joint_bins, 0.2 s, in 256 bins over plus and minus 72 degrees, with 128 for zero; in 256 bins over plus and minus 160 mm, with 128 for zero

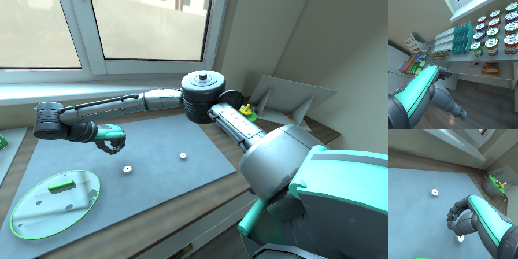R joints 106 19 -106 83 67 -104 132, 578 -122 65, 1 -5 -100, 34 -94 5, 5, tips 15 36 124, 24 56 125, 6 55 125, -10 42 56, -22 42 51. L joints 12 53 38 135 49 -115 37, 389 429 212, 0 0 -100, -86 -51 0, 96, tips 15 12 123, 21 -106 124, 4 -106 125, -13 -107 122, -28 -104 102. Torso joints 183. Base. Head -42 29. Camera 157 -61 461, 54 -59 -60, -66 -74 14

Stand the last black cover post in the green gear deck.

131 135 129 135 128 127 126 0 128 128 128 128 128 128 128 128 128 128 128 128 128 128 128 128 128 128 128 128 128 128 255 128 128 128 128 128 128 128 128 128 128 128 128 128 128 128 128 128 128 128 128 128
